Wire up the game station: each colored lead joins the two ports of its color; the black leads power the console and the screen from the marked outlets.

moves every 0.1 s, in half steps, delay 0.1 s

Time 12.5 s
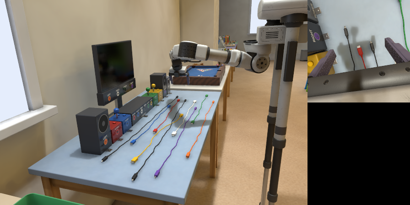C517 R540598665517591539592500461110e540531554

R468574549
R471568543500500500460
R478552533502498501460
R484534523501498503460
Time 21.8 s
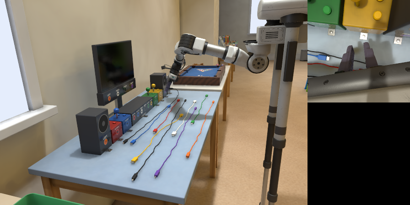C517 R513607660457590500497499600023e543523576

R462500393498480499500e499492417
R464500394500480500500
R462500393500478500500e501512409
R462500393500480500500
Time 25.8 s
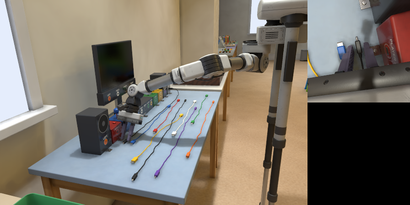C517 R460625504476590464408490537023e558542505

hold
R500500500
R500500500500498500477
hold
hold
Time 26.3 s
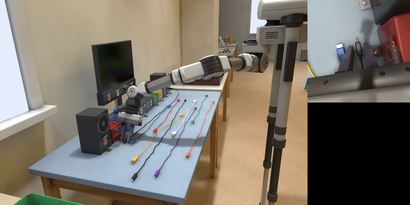C517 R460626503476590464408490537023e557544505

hold
hold
hold
hold
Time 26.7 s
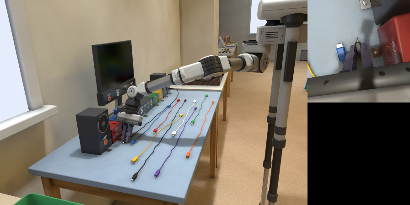C517 R460626504476590464407490536011e557544505

hold
R501484503500502500500e503484499
R504468509500506500500e505472496
R507452519500516500500e514460488
R513448529499524497500
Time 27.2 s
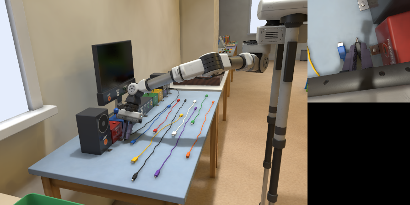C517 R461622505475590465409490539011e558541505

R520448547499532497500
R529456564499536497500
R536470576499538497500e524462484
R537482581499540497500e521466489
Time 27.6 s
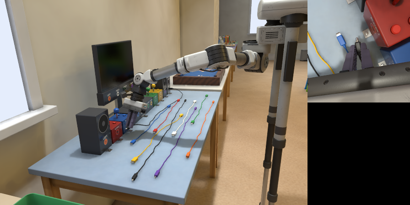C517 R465612516468590471420491560011e563532501

R539492582497540498500
R539498582497538498500
R538498584499538497500e505486499
R538500584499538497500e505486499
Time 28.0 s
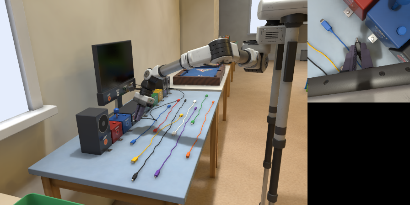C517 R473610533462590479440494580011e566527499

R539500582498538499500e504486500
R539502582498540499500e501492503
R539502582498540499500e499490506
R538500584498538499500
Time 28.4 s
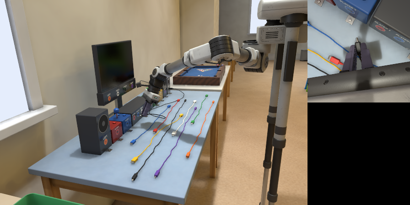C517 R481610550458590489464495593011e567524499

R538500584498538499500
R539500582497538498500e489494514
R536502583497540498500e485496517
R535504585498540499500e483496520
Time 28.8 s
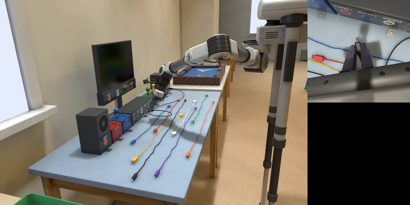C517 R489610567457590499491497600011e566523501

R528510585498538499500
R520516582497538501500
R501526571497534501500
R487532553500530500500
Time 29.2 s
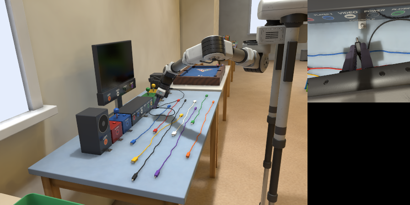C517 R494613584459591509519499598011e561524506

R480528530500522500500e479520520
R482520515499514502500
R488510504499506502500
hold
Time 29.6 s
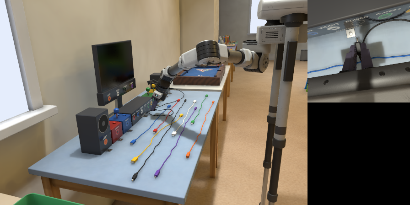C517 R491618590460591514533500595011e556528511

hold
hold
R491494511
R482492522
R478492522
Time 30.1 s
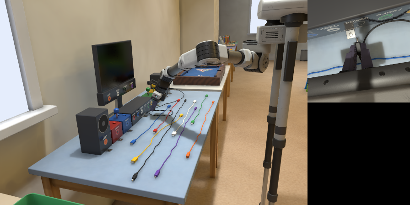C517 R490618591460591514533500594011e555529511

R479496515
R480498509
R484500507
R482500506
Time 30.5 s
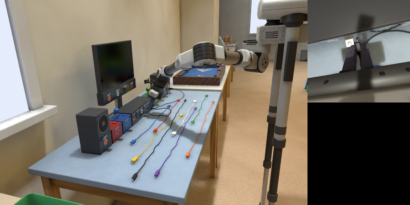C517 R485617594460591514533500594011e553530515

R480498506501502503500e494502510
R476496509e494502510
R474496508503500507500e495502509
R480496506
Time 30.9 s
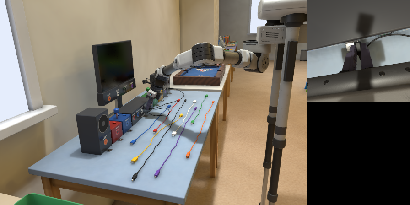C517 R483617595461591514533500594011e552531517

hold
R488496504501500505500
R495496501501500503500
R501496498
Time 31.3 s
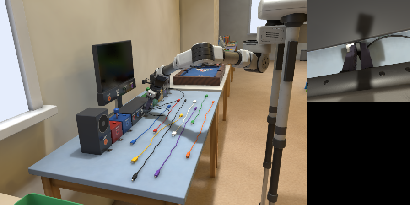C517 R483617595461591514533500594011e552531517

R507496497
R507496497500500500500
hold
hold
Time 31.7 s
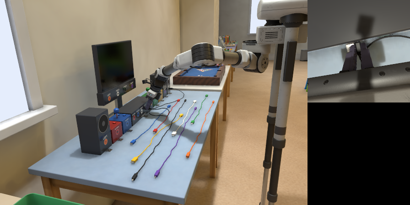C517 R483617595460590514533500594011e552531516

R507496497500500500512
hold
hold
hold
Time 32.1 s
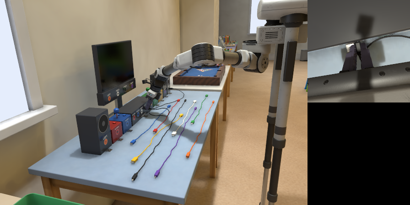C517 R483617595460590514533500594011e552531516

hold
hold
R501500498
R509486496
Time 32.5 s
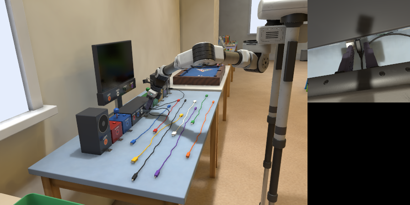C517 R484617595460591514533500594023e552531516

R519472488500498500503
R521464473500490500500e520468482
R515464455500478500500e526460481
R507470439500468500500
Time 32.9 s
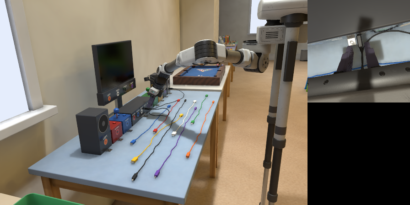C517 R487612592460591513530500595026e555527513

R498480426500462500500e527494467
R490488419500460500500e523518462
R486494419501460498500
R483496420500460500500
